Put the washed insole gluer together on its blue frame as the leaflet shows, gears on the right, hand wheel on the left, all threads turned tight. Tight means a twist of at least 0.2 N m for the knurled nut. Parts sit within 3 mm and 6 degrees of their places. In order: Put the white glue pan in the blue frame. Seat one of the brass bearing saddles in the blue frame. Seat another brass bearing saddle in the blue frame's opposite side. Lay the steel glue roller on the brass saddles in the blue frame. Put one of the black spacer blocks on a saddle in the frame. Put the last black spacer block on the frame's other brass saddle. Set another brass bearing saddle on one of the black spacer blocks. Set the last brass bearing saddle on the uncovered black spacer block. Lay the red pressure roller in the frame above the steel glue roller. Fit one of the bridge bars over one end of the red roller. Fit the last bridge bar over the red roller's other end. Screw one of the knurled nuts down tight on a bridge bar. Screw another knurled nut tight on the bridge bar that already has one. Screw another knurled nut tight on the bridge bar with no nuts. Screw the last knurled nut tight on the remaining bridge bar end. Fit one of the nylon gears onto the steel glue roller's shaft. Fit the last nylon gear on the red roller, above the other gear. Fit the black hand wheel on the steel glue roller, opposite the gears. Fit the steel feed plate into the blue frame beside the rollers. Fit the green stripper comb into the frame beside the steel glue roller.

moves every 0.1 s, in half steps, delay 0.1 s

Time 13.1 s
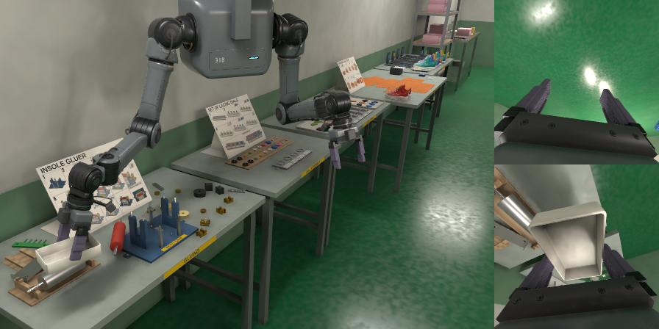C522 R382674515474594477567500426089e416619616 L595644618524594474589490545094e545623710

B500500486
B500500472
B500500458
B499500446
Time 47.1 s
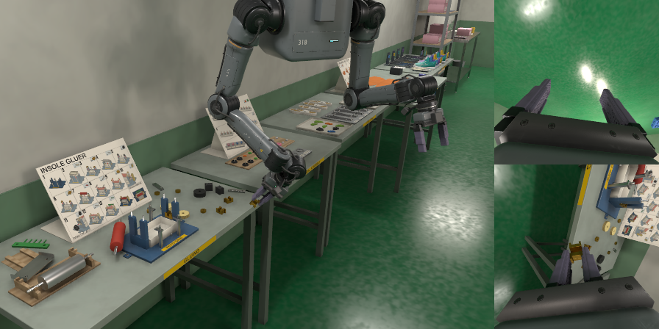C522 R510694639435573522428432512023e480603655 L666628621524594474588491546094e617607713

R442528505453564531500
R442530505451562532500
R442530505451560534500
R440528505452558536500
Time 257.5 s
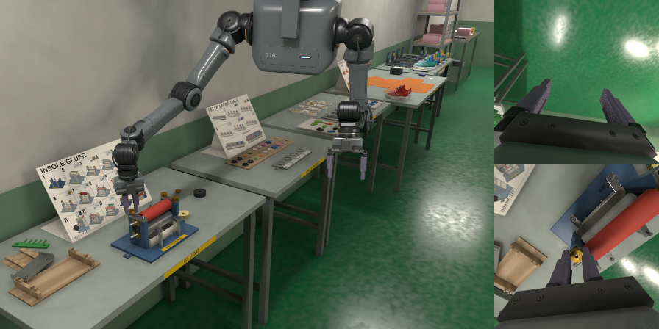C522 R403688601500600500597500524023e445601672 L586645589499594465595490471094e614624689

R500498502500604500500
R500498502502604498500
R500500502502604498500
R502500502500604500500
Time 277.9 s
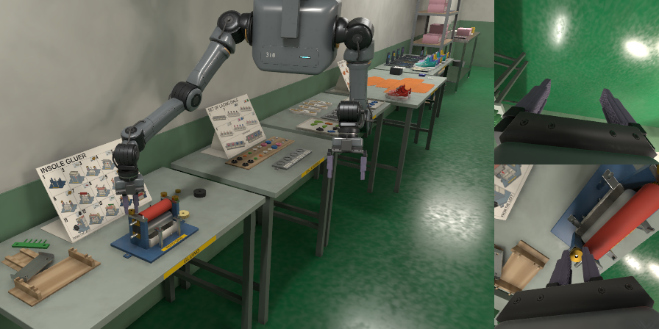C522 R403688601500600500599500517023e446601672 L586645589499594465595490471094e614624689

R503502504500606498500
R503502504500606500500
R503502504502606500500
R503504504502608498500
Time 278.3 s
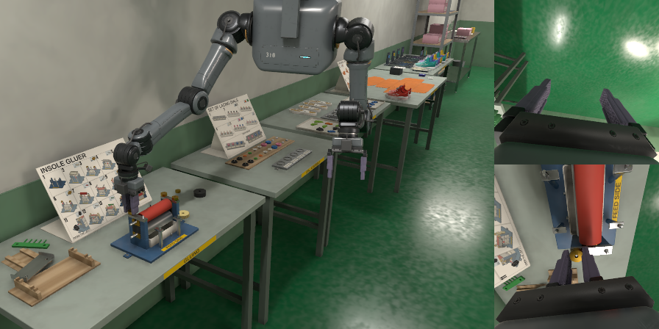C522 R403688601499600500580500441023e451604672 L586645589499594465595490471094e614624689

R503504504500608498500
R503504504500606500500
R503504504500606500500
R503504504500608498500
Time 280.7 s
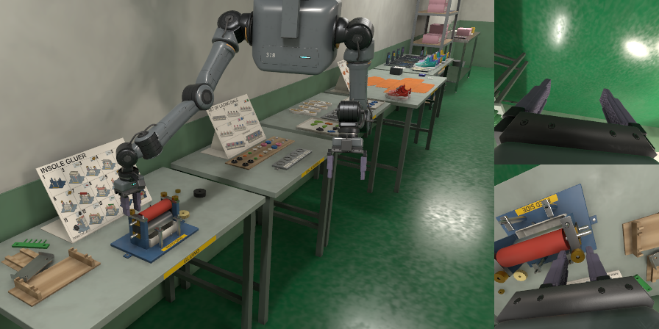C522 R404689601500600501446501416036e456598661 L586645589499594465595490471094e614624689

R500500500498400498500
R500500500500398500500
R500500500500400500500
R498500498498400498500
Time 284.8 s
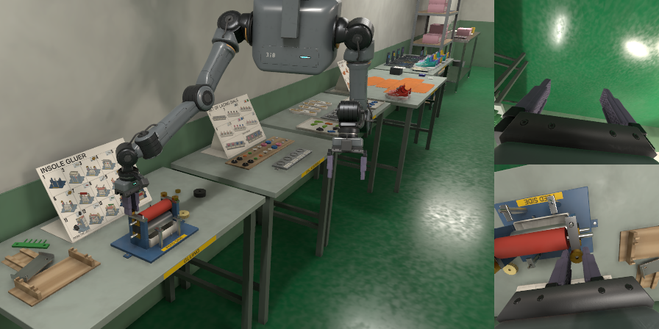C522 R404688601500600500451500413025e457599662 L586645589499594465595490471094e614624689

hold
hold
R498482500
R498460502
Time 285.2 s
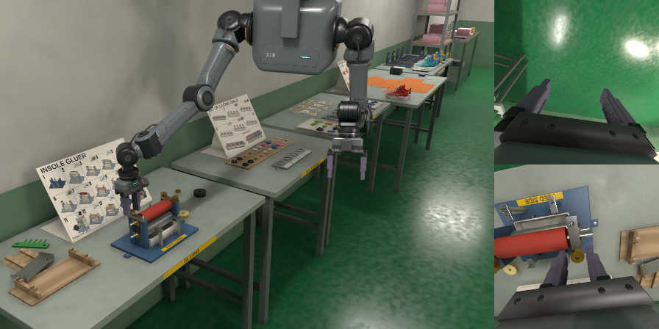C522 R404688601500600500451500413036e457600662 L586645589499594465595490471094e614624689

R500456502
R502462500
R502476498
hold
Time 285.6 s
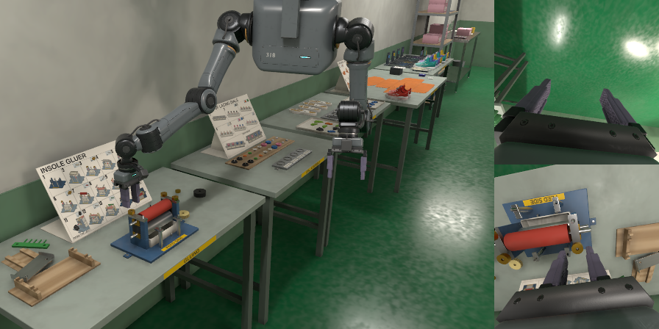C522 R403679601500600499451500413036e459602664 L586645589499594465595490471094e614624689

hold
hold
B503505495
B510515485
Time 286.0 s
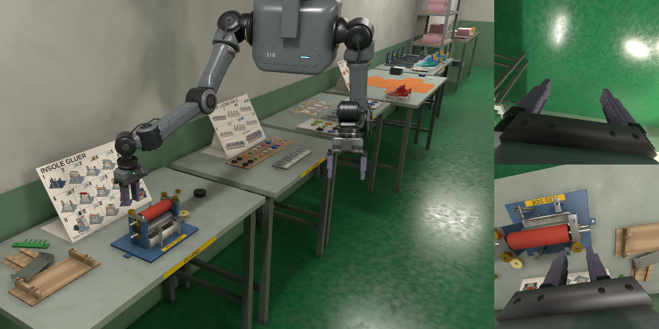C522 R403679601500600500451500413036e459602664 L585645588498594465595491471094e614624688

B519527473
B526537463
B531543456
R500500500 B533546453
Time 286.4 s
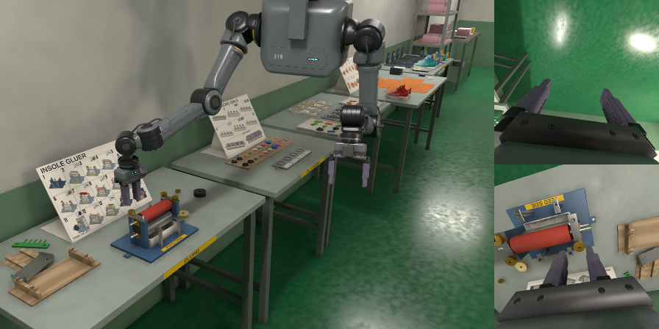C522 R404679603500600500442500419036e466602659 L584645570495594465591490461094e623624666

B533545453
B530541457
B524534465
B517524476
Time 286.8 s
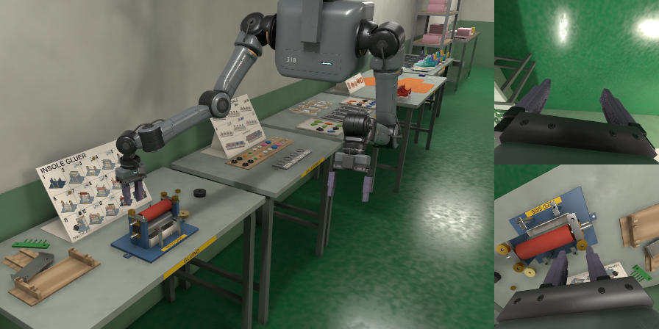C522 R405679604500600499433500426036e473602653 L579644550491594466586490450094e629624644

B508512488
hold
hold
hold
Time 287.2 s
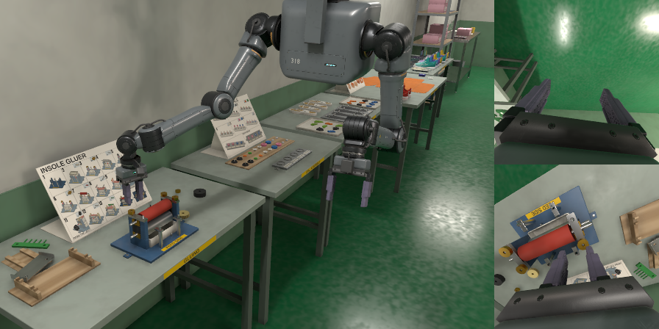C522 R405679604500600500430500428036e475602651 L578645545489594467584491447094e631624634

hold
hold
hold
R501482504500496500506
R503468514500488500500
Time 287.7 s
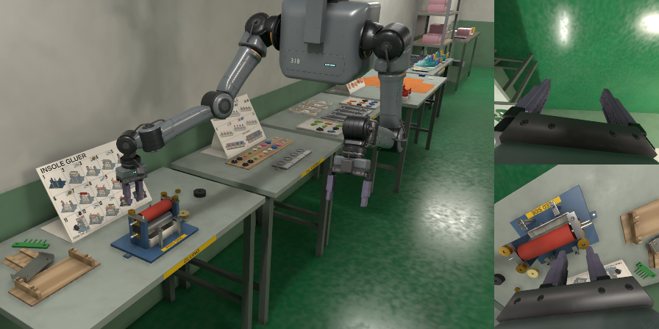C522 R405679604500600500430500428036e475602651 L578645545489594466584490447094e631624634

R505476536500470500500
R509492561500452500500
R514508583500434500500
R518520594500420500500
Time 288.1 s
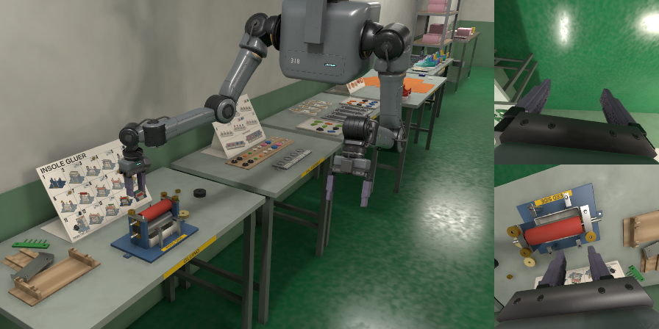C522 R407674614500600499454499411042e480612665 L578645545489594466584491447094e631624634

R517528601500414500500
R517530601500416500500
R516532599502418500500
R518532598502418500500
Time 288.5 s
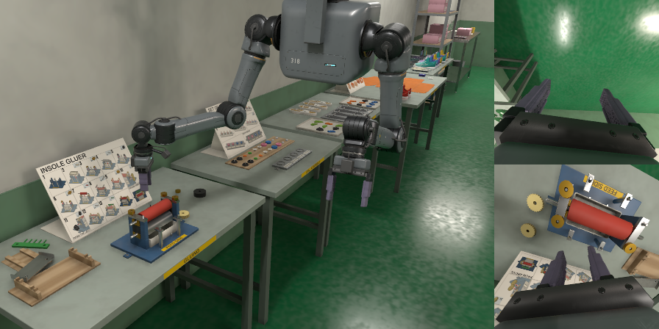C522 R411680636500600499516500401042e491621680 L578645545489594466584491447094e631624634

R516532599500418500500
R516534599500418500500
R516534597500418500500
R516534597500418500500
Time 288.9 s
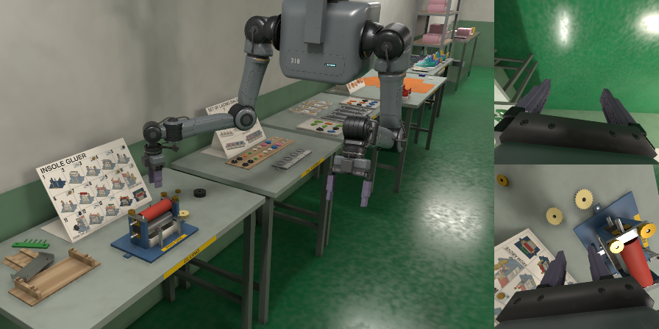C522 R414687658500600500572500431042e500624690 L578645545489594466584491447094e631624634

R518536596500418500500
R516536597500418500500
R516534597500418500500
R516534597500418500500
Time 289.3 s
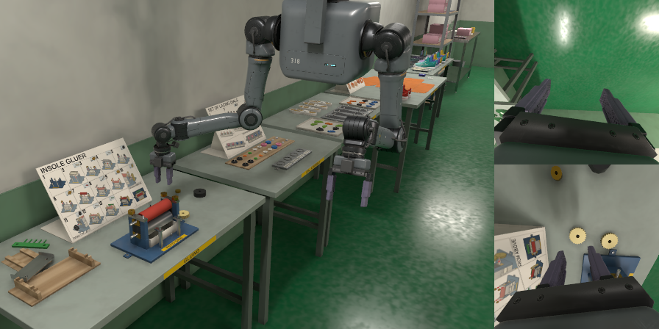C522 R418694677500600500598500479042e505625695 L578645545489594466584491447094e631624634

R518536594500420500500
R518538594500420500500
R516538595500420500500
R515538589500426500500
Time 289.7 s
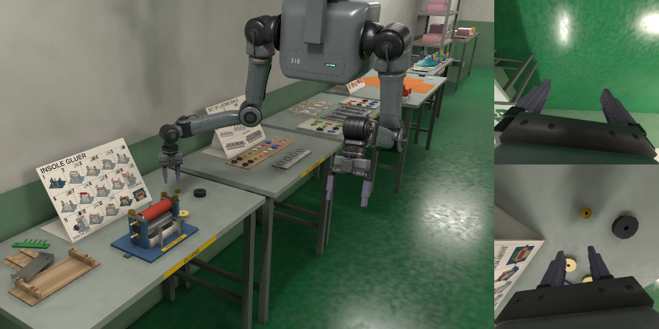C522 R422704701500600500588500548042e504623710 L578645545489594466584491447094e631624634

R510532563500446500500
R507526535500470500500
R503516514500486500500
R501508506
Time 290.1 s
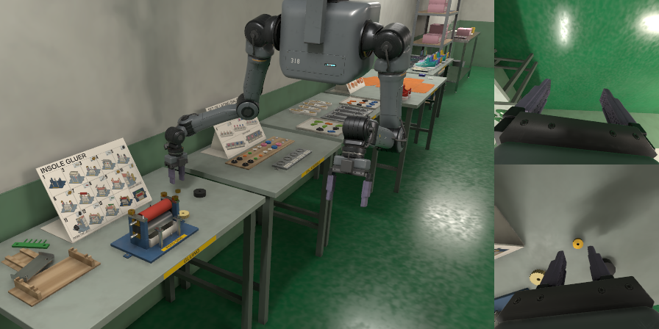C522 R424710713500600500565500576042e502620720 L578645545489594466584491447094e631624634

hold
hold
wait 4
R498498498
hold
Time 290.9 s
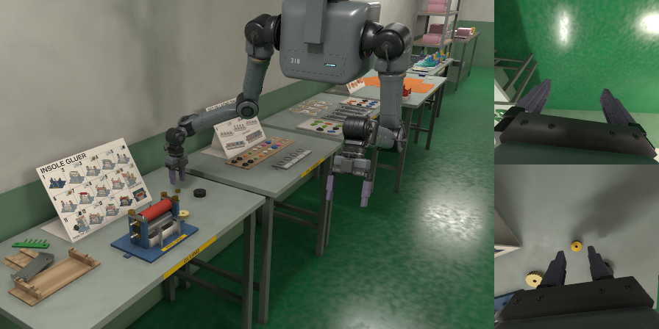C522 R424711713500600500565500576042e501620720 L578645545489594466584490447094e631624634

R500500500
hold
R500504500
R500516500
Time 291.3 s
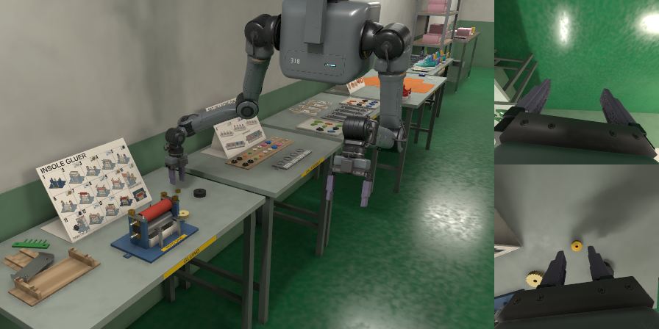C522 R424711713500600500565500576042e501620720 L578645545489594466584490447094e631624634

R502530502500498502500
R504538501e494498501
R502540502e489500496
R498532498
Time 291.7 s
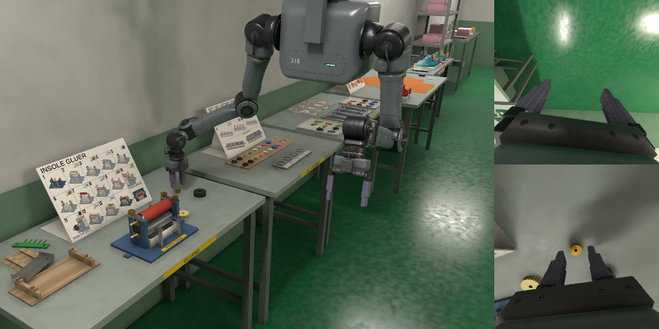C522 R425717714500600500564500577042e500619721 L578645545489594466584490447094e631624634

R498524500
R500512500
hold
hold
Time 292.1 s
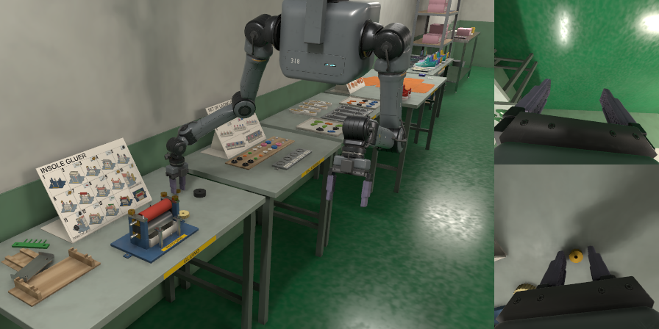C522 R424722714500600500564500577042e497619720 L578645545489594466584490447094e631624634

R500500500500500500468
hold
hold
hold
hold
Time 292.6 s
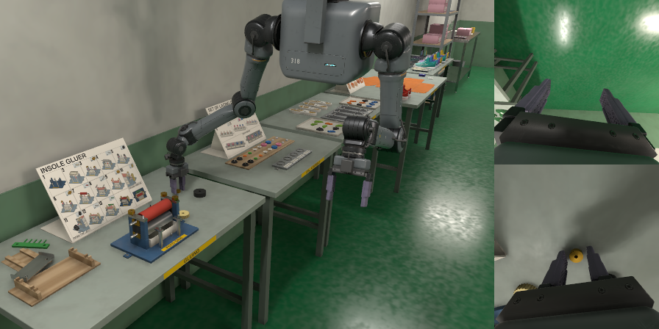C522 R424722713500600500564500577025e498619720 L578645545489594466584490447094e631624634

hold
hold
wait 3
R500486500
R500468500
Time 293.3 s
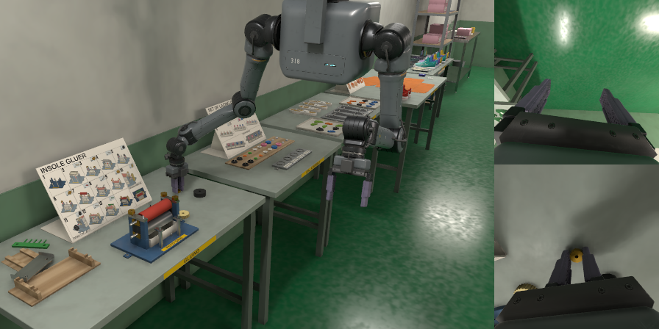C522 R424722713500600500564500577024e498619720 L578645545489594466584490447094e631624634

R502452500
R502442500500500498500
R500450500
R498466500
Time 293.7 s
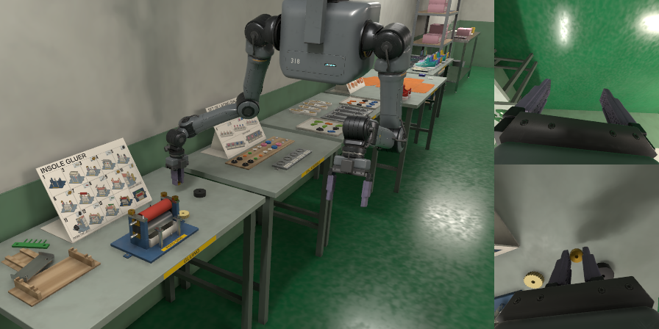C522 R425709713500600500564500577024e503620720 L578645545489594466584490447094e631624634

R500484500
R500496500
hold
hold
B500500501
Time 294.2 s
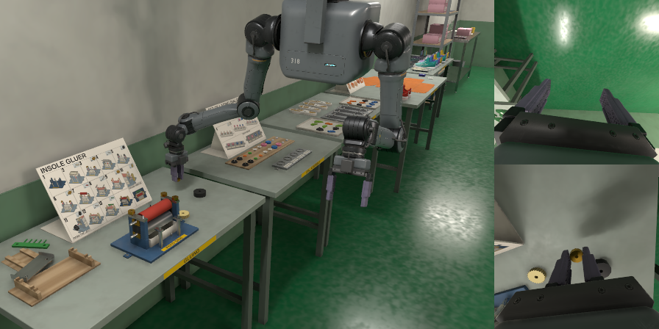C522 R424707713500600500564500577024e503620720 L578645545489594466584490447094e631624634

B500499511
B499499527
B499499544
B499500555
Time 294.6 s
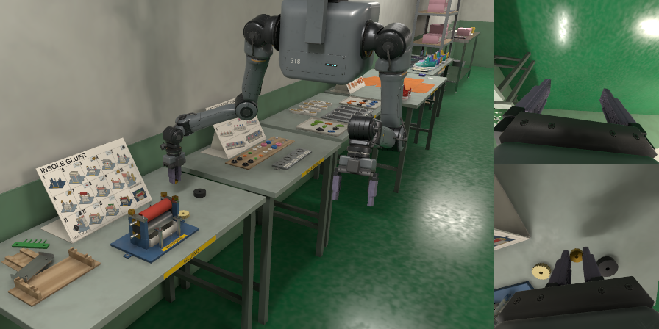C522 R421707703500600500558500581024e499620714 L587645546492594466588490454094e634624639

B499500560
B499499557
B499499547
B500499531
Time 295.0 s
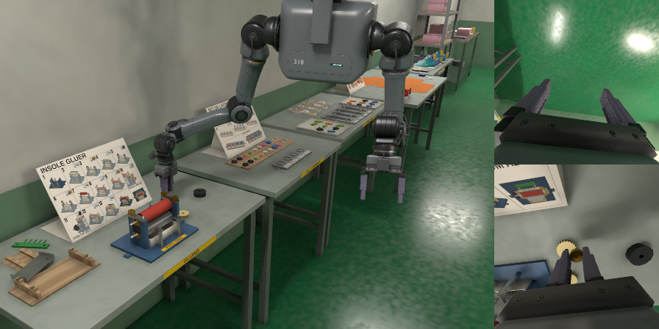C522 R418707677500600500543500590024e493620702 L608645551498594465595491469094e638624651

B500500513
hold
hold
hold
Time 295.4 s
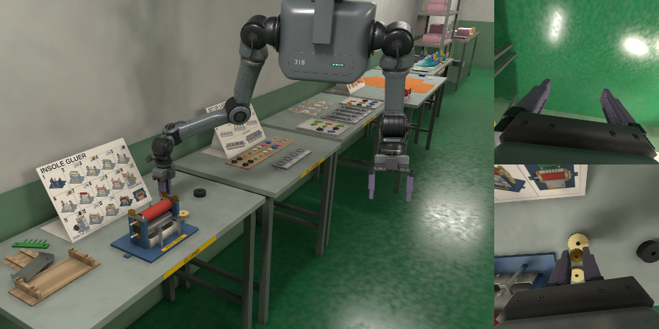C522 R418707674500600500541500591024e492620700 L611645552499594465595491472094e638624652

hold
hold
R500474500
R500446498
